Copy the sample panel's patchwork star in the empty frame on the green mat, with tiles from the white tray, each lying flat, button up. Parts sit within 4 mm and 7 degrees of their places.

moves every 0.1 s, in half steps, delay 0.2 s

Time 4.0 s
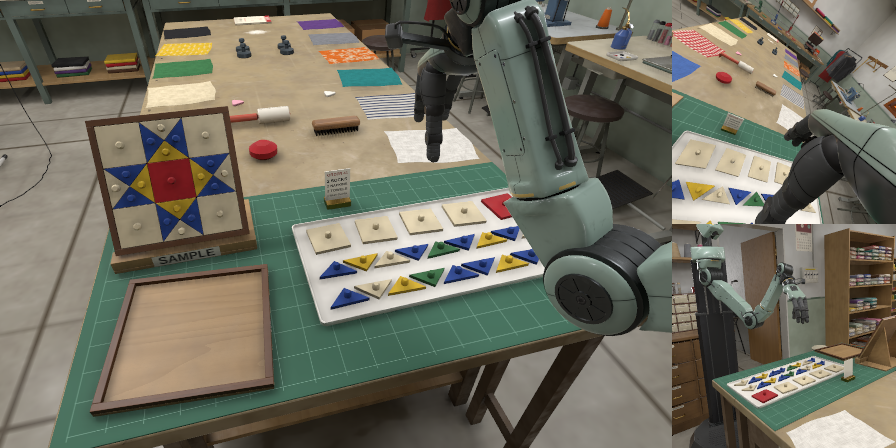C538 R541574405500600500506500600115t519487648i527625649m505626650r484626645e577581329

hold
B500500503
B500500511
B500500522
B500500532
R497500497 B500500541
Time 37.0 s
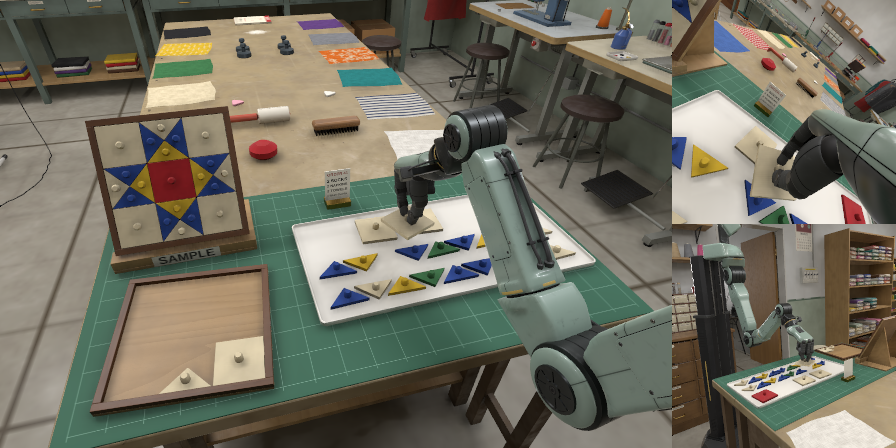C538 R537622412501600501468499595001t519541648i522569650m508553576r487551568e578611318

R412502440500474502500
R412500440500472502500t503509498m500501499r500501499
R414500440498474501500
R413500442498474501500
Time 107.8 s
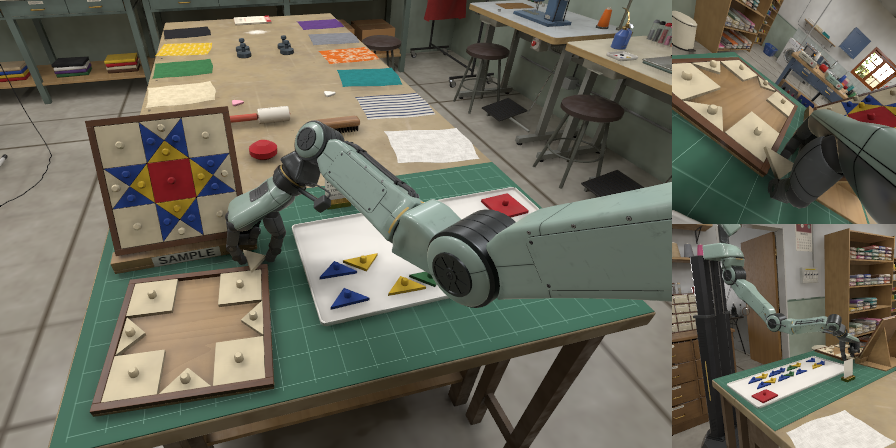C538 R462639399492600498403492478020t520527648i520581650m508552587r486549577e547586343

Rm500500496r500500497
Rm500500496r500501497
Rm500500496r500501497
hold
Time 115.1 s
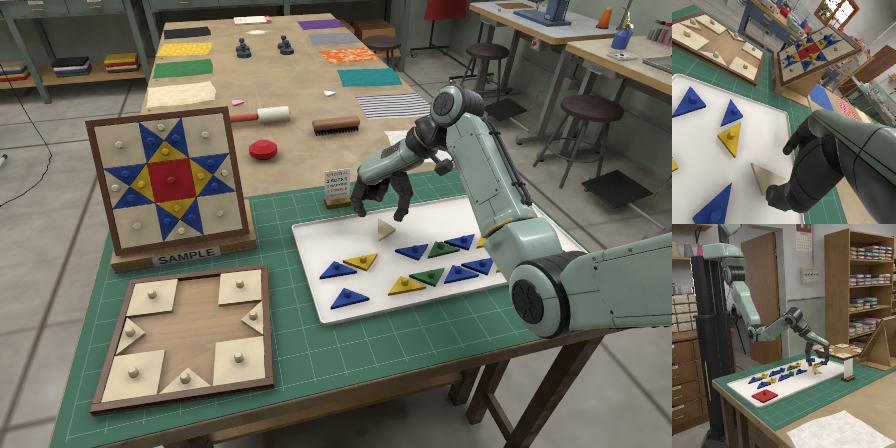C538 R525628421503600503403502523036t519518648i519594650m508553589r486549580e576600340

hold
hold
hold
hold
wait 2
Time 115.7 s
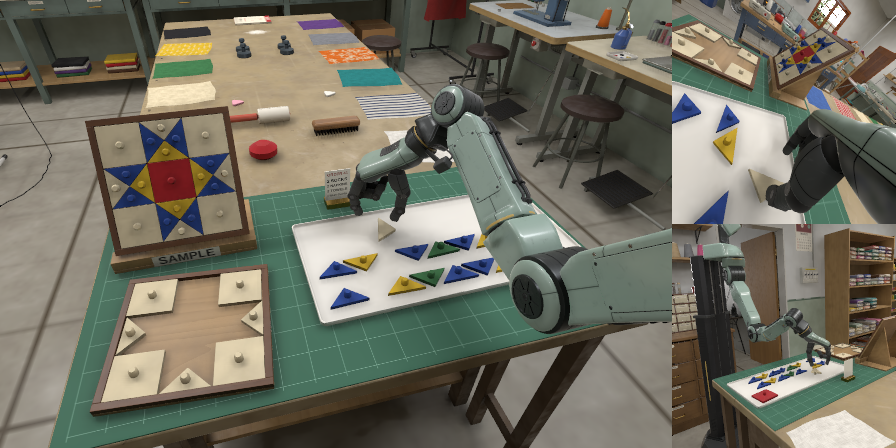C538 R524628422500600500403500524036t519518648i519594650m508553589r486549580e576599341

R522510495501490506500
R539522491503482511500
R530530495502486511500
R511534498501494506500
R500532500
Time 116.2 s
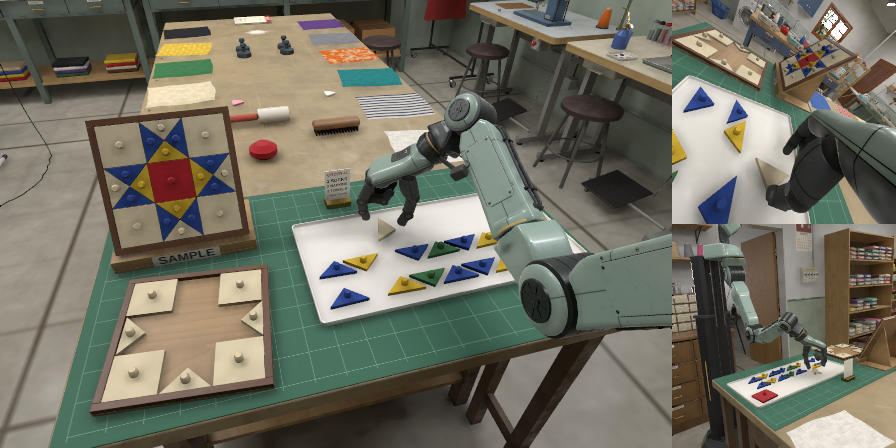C538 R529631421494600501401494516036t519518648i519594650m508553589r486549580e579600340

R496526499
R498516500
R498510500
R494504501
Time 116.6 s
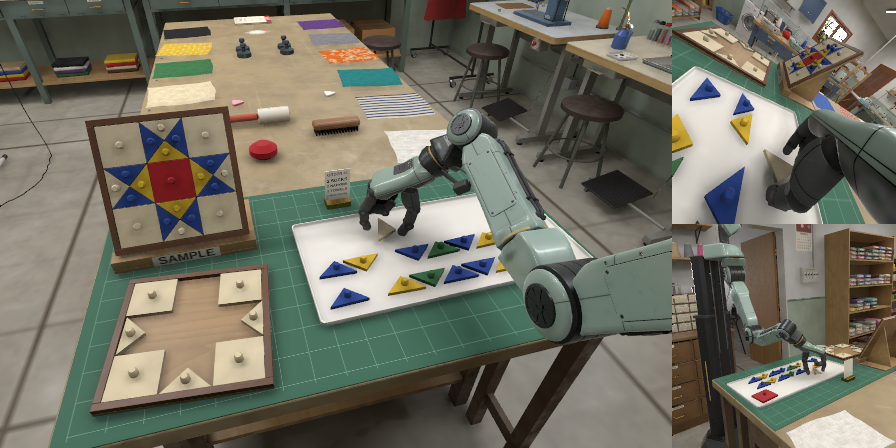C538 R529638421493600501401493514036t519518648i519594650m508553589r486549580e580601338

R489504502
R489500502500500502500t500502500
R489496502
R487492501
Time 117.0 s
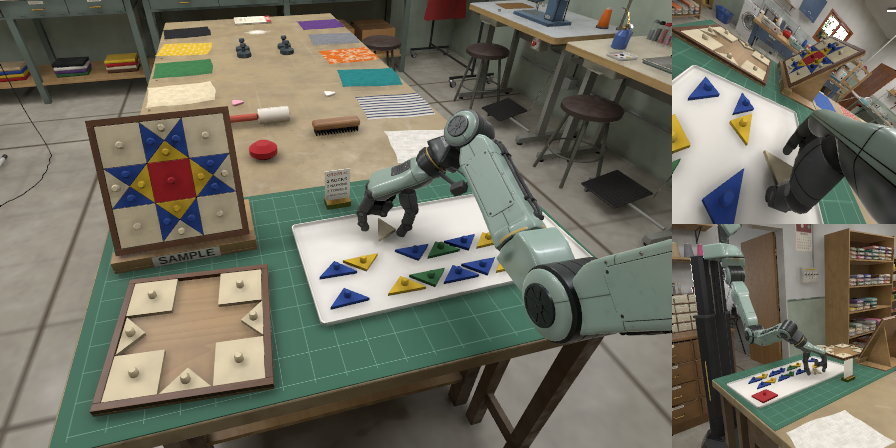C538 R528638421493600501401493515037t519517648i519594650m508553589r486549580e580601339

R486490499
R484490500
R484492500
R485496501
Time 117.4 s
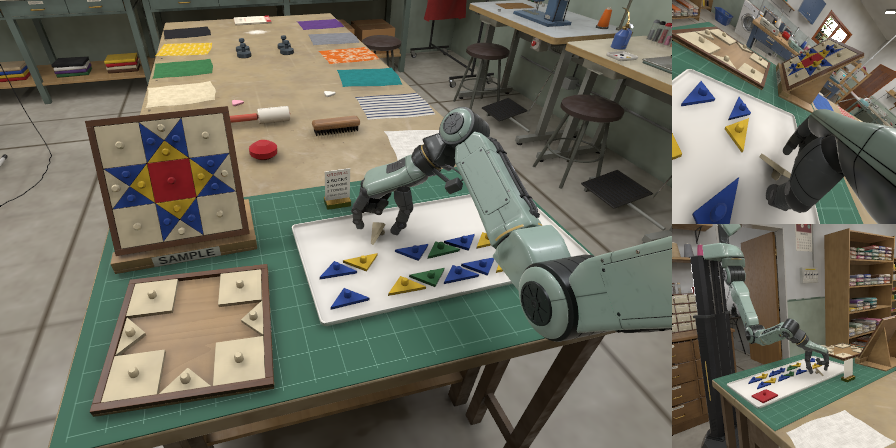C538 R525636421492600501401492514035t519519648i519594650m508553589r486549580e579600339

R485500501
R487496501
R490492500
R492490500
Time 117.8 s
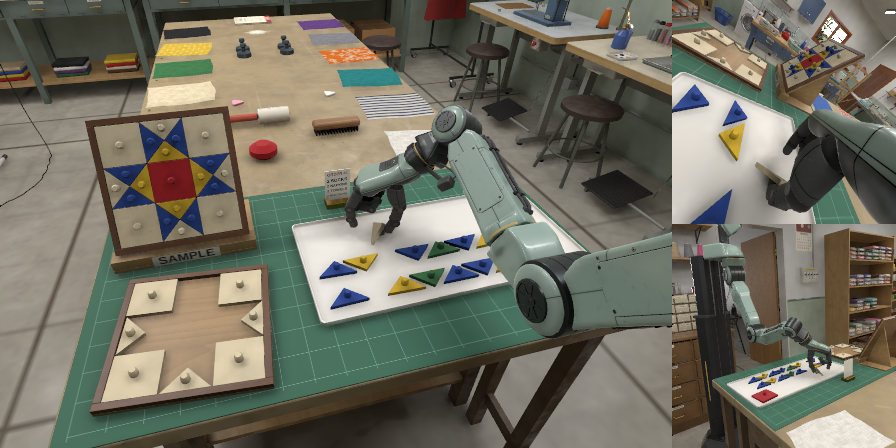C538 R521636421492600501401492514035t519519648i519594650m508553589r486549580e577600340

R490492500
R489492502
R489492502
R489494502
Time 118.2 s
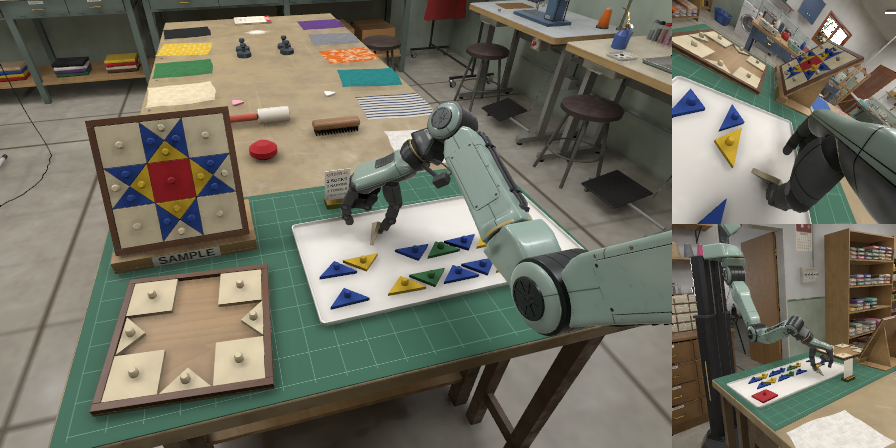C538 R519634421492600501401492514035t519519648i519594650m508553589r486549580e576599340

R488496499
R488496499
R487494501
R485496501
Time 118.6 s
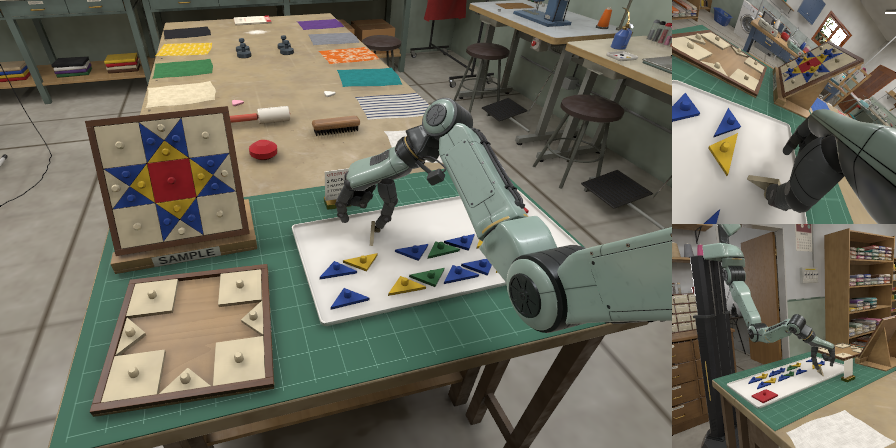C538 R517632421492600501401492514035t519519648i519594650m508553589r486549580e575598341

R485498501
R485500501
R485502501t501501500
R485504501
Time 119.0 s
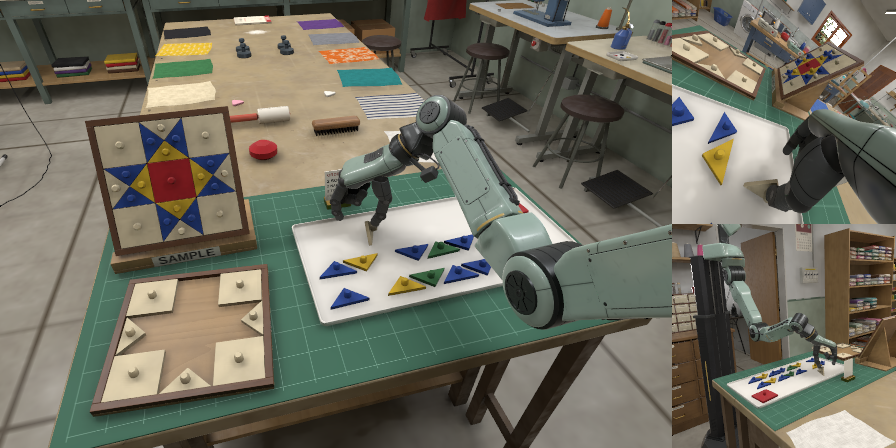C538 R514631422492600501401492514036t519518648i519594650m508553589r486549580e573597342

R487500501
R490494500499500496500
R494484501500500492500
R496482501500500492500
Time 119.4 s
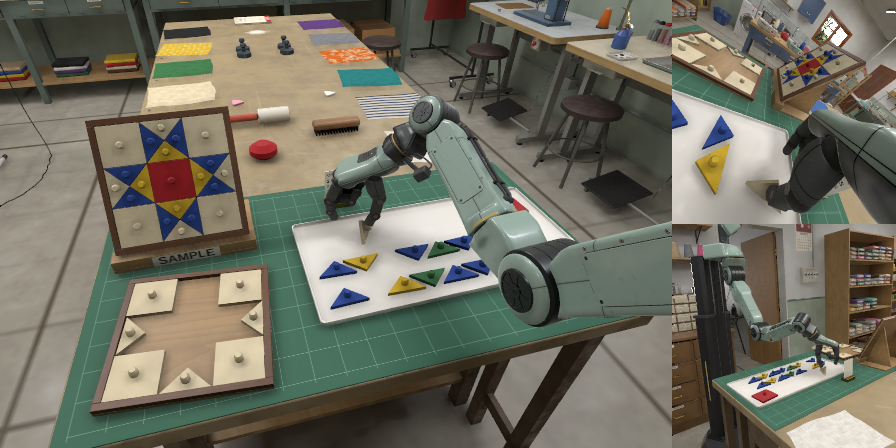C538 R511631422493600501401493515036t519518648i519594650m508553589r486549580e572597343

R498486500498500491500
R500492500
hold
hold
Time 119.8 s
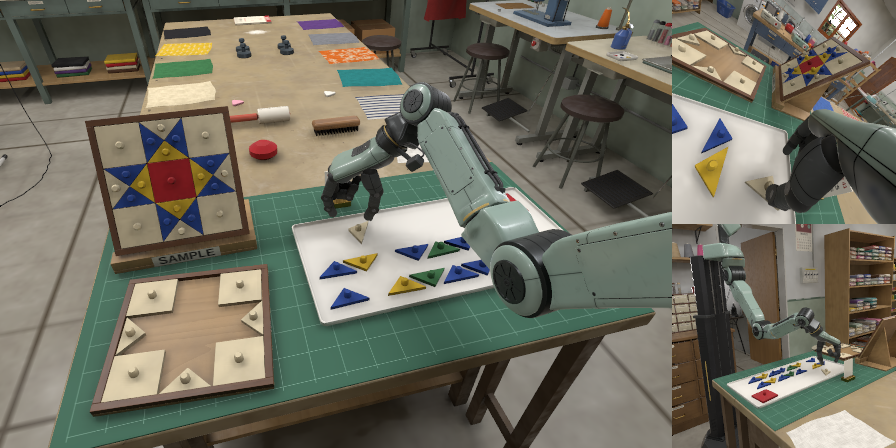C538 R510628422500600500401500515035t520519648i519594650m508553589r486549580e569595345

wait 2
R500494500500506500500t500503500i501497500
R500486500500514500500t500507500i501493500
R500478500500518500500t500509500i501490500
R500474500500522500500t500510500i501489500
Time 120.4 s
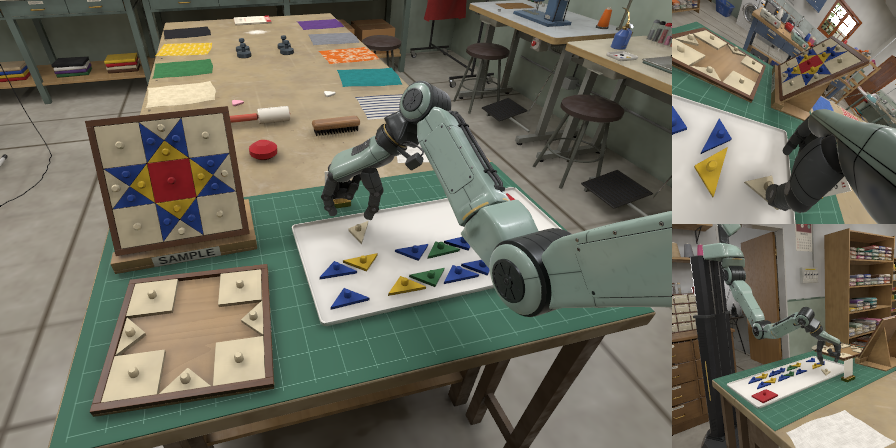C538 R510627422500600500401500516035t520519648i519593650m508553589r486549580e569595345

R500468500500528500500t500506500i500494500
R500464498500532498500t500502500m500499499r500500499
R500462498500534498500t500498500m499500500r501500500
R500462500500536500500t500501500i500497500
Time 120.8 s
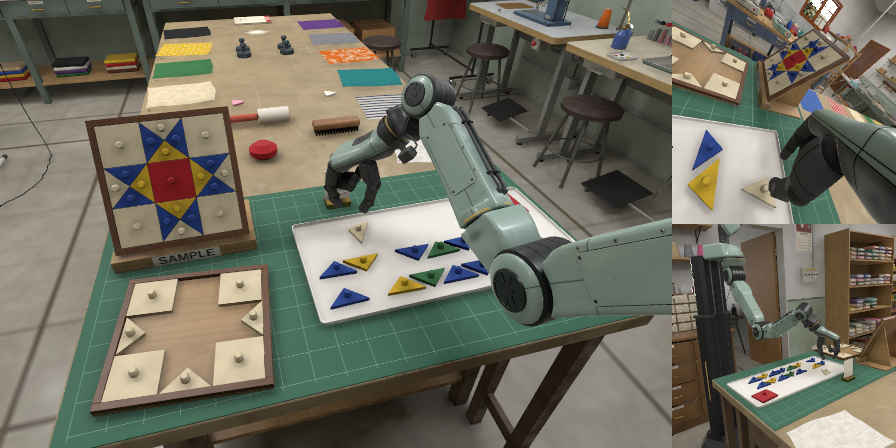C538 R510622422499600500406500534018t520530649i521581650m508553589r486549580e569596342

R502462500500536500500t500504500m500500501
R504462501500534500500
R504462501500534500500i500497500r499500499
R506466499500536498500t499500500i500499500r499500500
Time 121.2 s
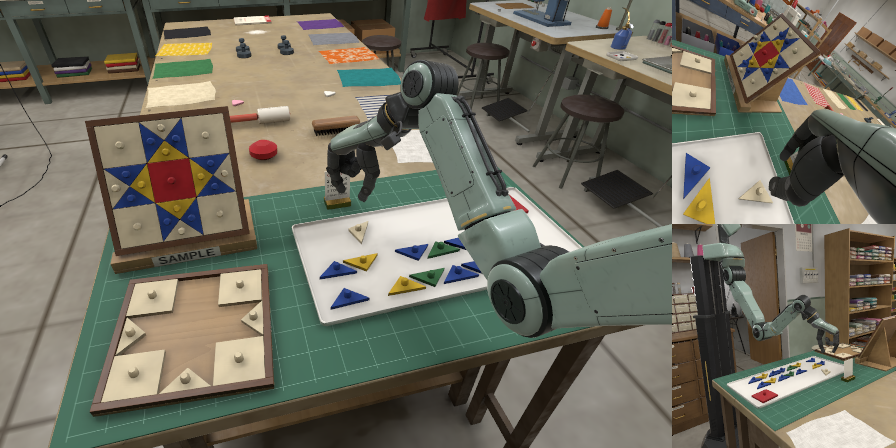C538 R511613422500600500419500558016t520531649i520579650m508553589r487549580e568598339

R514484501500536498500t500501500i500499500
R518508502500534500500i500501500
R514526501500534500500t500501500
R508534502500534498500
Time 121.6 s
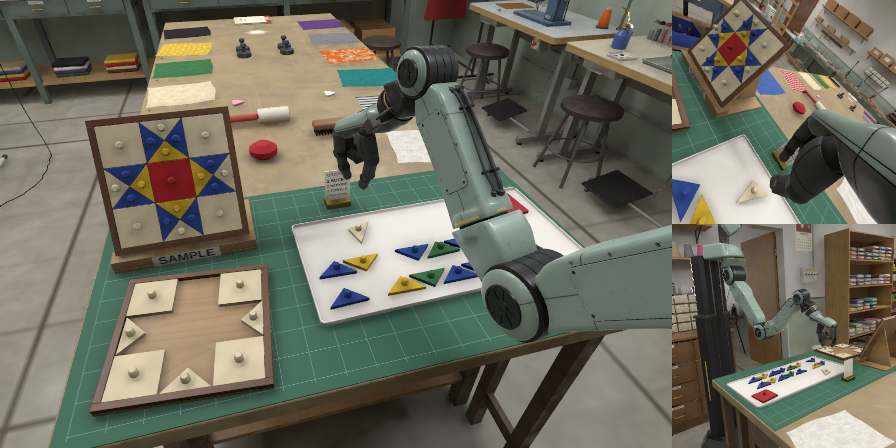C538 R513606422500600500438500578013t519533649i521578650m508552590r486549580e566598338

R502540500500536498500
R500540500500536498500
R500540500500534500500
R500538500500534500500
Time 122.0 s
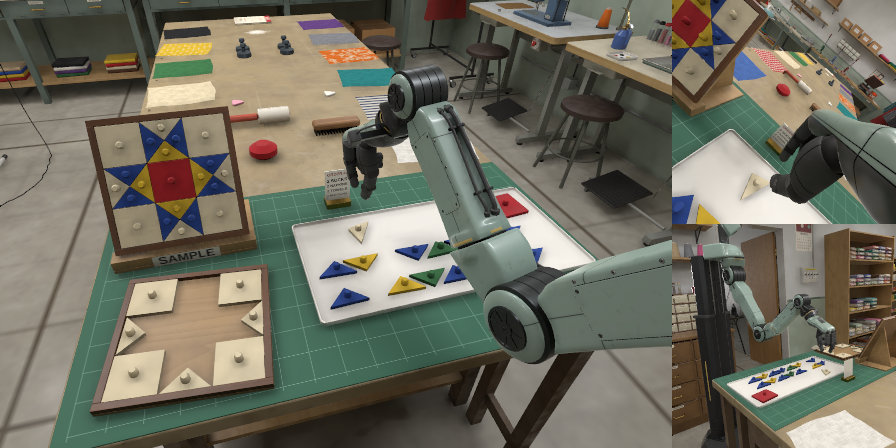C538 R515613423500600500461500592012t520534649i521578650m508552590r486549580e565602332

R500538500502536499500
R499540498502534499500
R500538498500532500500
R500534500500530500500
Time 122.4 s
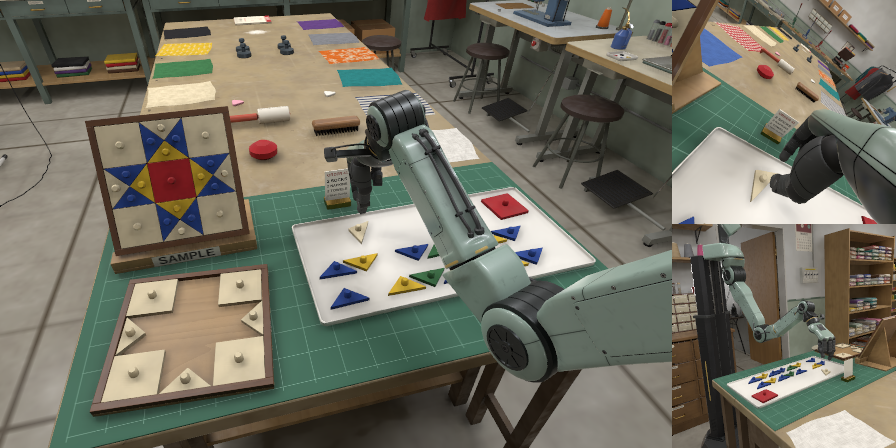C538 R515622423500600500488500599012t520534649i521578650m508553590r486549580e564603328

R500528502500526498500
R500522500500520498500
R500516500500516500500
R500512500500510500500
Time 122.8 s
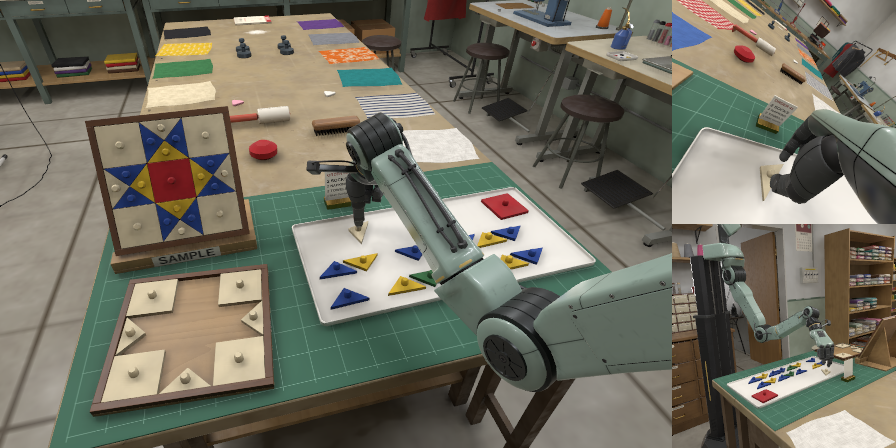C538 R515630423500600500511500599012t520534649i521578650m508553590r486549580e562604326

R500504500500504500500
hold
hold
hold
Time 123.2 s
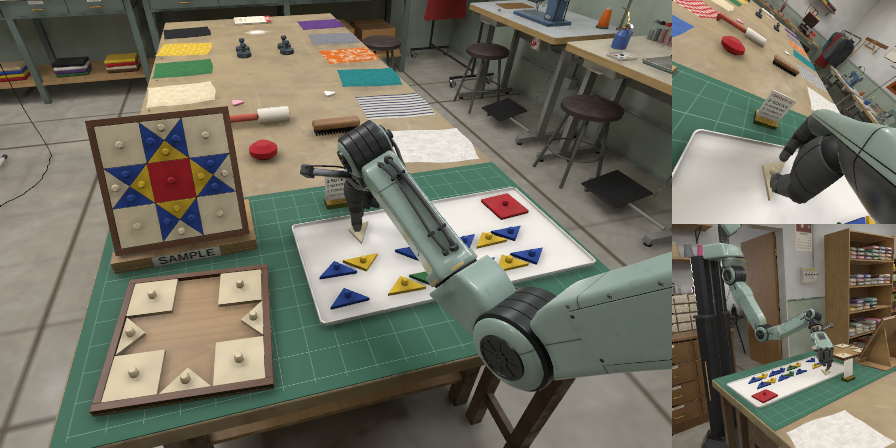C538 R515633423500600500519500598012t520534649i521578650m508553590r486549580e561603326

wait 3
R500512500t500503500i500497500
R500522500t500504500i500496500
R500520500t500504500i500496500
R500512502t500504500i501495500
Rt500504500i501495500
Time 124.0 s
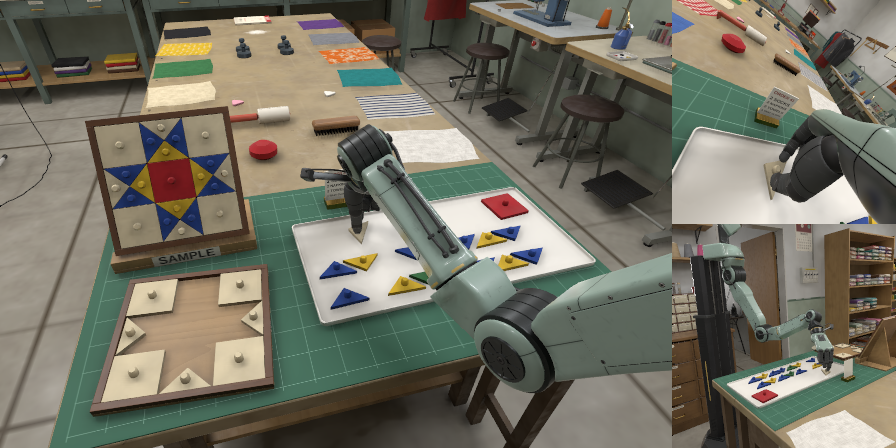C538 R515635423500600500519500598009t520537649i521576650m508552590r486549580e561604325

Rt500504500i501495500
Rt499499500i500495500
R500500500i500495500
R500488500t500505499i500497499m500500499
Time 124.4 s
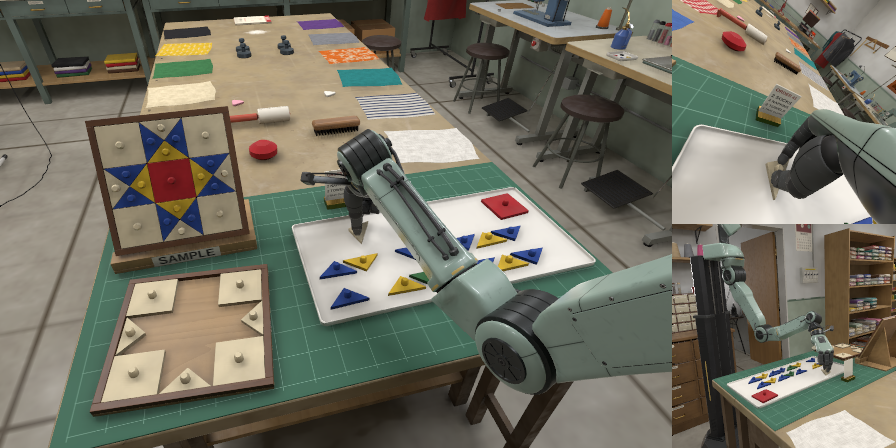C538 R515636423500600500519500598003t520540649i522571650m508552590r486549580e561604325

R500474498t501510498i501495498m500500497r500500497
R493456496500496500500t502514496i502492496m500499496
R483448492500490500500t501511497m500500496r500500496
R471456485500480500500t501511497i502489497m500500496r500500497
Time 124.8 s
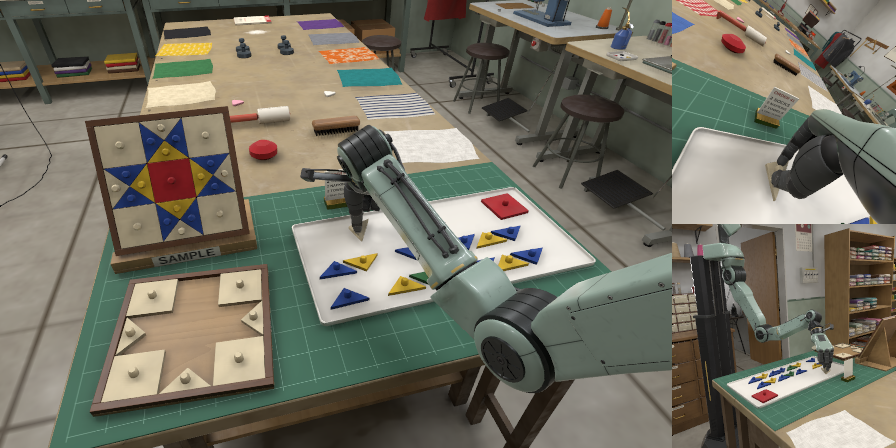C538 R515634423500600500519500598001t519541649i521570650m508553588r486549579e561604326

R460468478500470500500t501510497i501489497m500500496r500500497
R455480475500464500500m500500496r500500497
R451490474500464500500m500500496r500501497
R449496473500464500500m500500496r500501497
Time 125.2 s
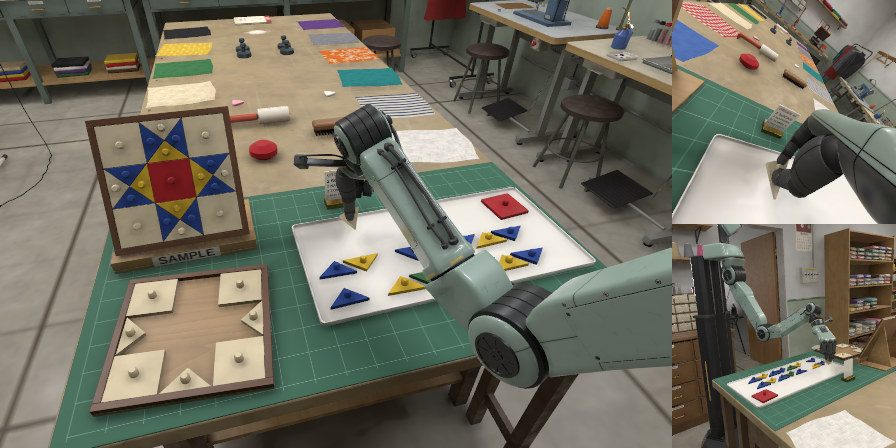C538 R509624420500600500504500600000t520542648i522570650m508552583r486549574e559603326

R449498473500462500500
R451500474500462502500m500501497r500501497
R451500474498464501500
R451500474498464501500
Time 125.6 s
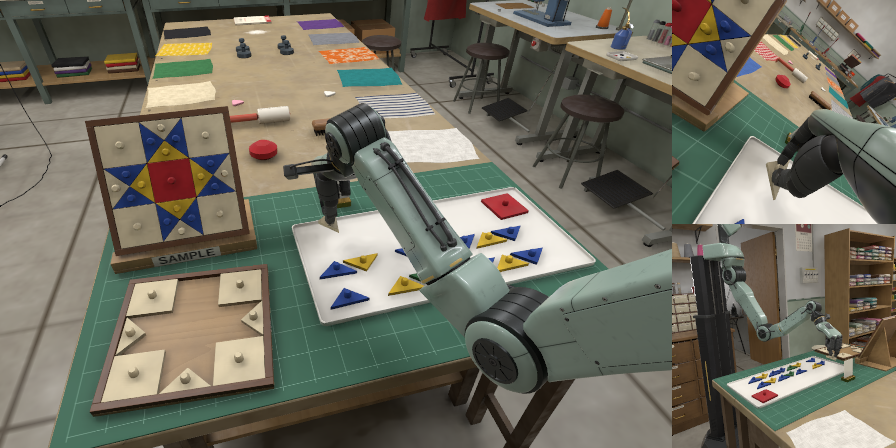C538 R498623414501600501475499597000t520542648i521570650m508552578r486550571e558603325

R449498473500464502500m500501499r500501498
R449500473500464502500
R451500474500462500500
R451500474500462500500
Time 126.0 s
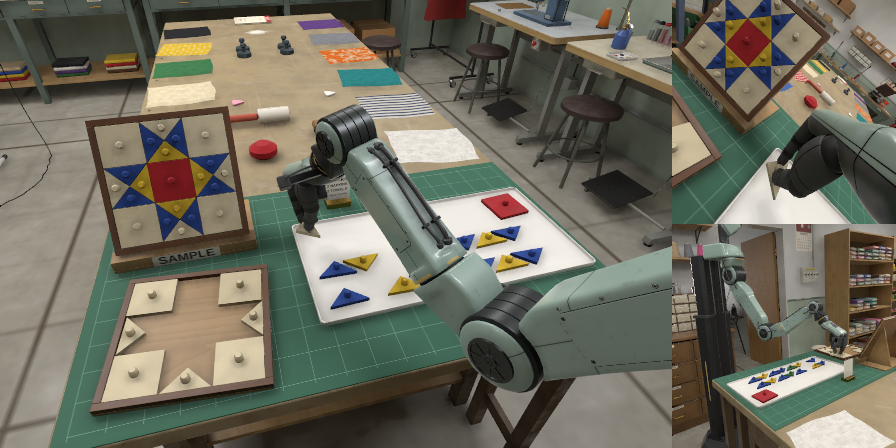C538 R486623408500600500449500586001t520542648i521570650m508554576r486551568e556602325

R451500474500464502500
R451500474500464502500
R451500474500464502500
R451500474500464502500
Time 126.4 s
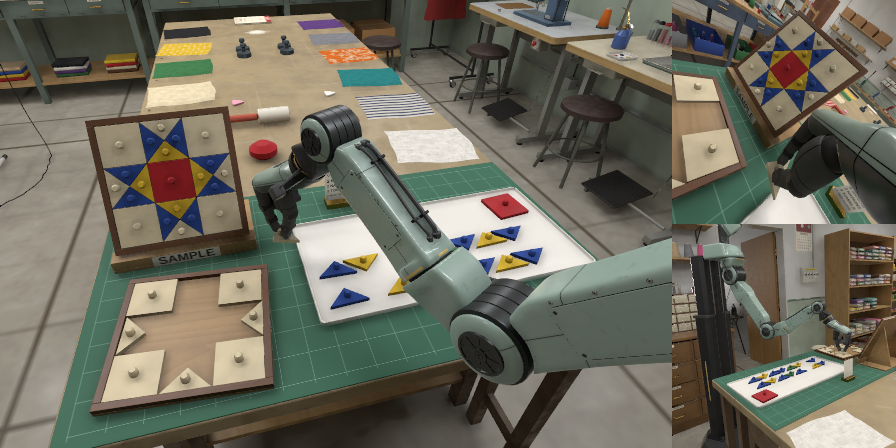C538 R475623402501600501427500568001t520542648i521570650m508554576r486551567e553600326

R449498473500464502500
R449500473498464501500
R451500474498464500500
R451500474500464500500
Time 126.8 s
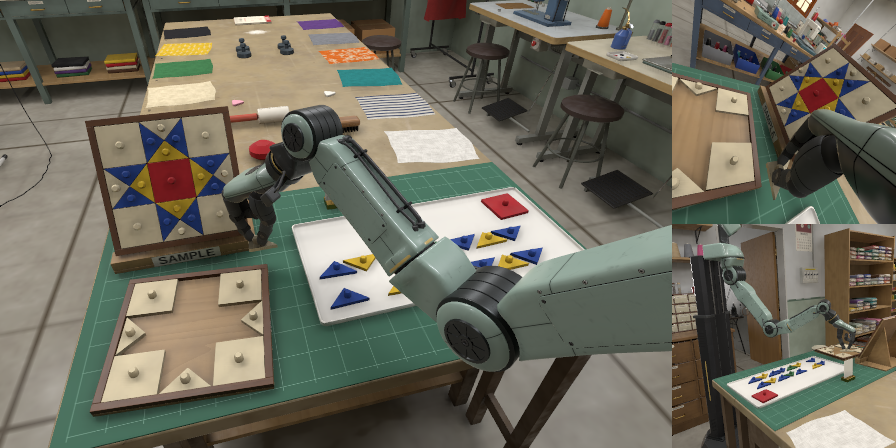C538 R463623396500600501410500545001t520542648i521570650m508554576r486551567e548596329

R451500472500462502500
R451500474500462502500
R451500474500464502500
R453504474500466502500
